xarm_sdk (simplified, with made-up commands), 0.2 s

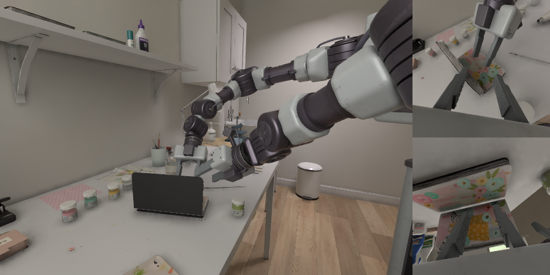R 540 -341 69, 31 57 -76, -88 47 0, 50. L 496 -270 124, 42 -73 -55, -89 -18 -43, 54. Camera 663 256 339, -30 -94 -18, -95 31 0
right.set_servo_cartesian([540.2, -341.5, 68.9, -179.9, 40.2, -118.2])
right.set_gripper_position(406)
left.set_servo_cartesian([496.1, -269.6, 124.3, -142.1, -46.0, -107.4])
left.set_gripper_position(443)

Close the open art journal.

right.set_servo_cartesian([559.2, -338.8, 96.8, -180.0, 40.1, -118.3])
left.set_servo_cartesian([486.4, -285.5, 118.6, -138.3, -41.9, -114.7])
left.set_gripper_position(442)
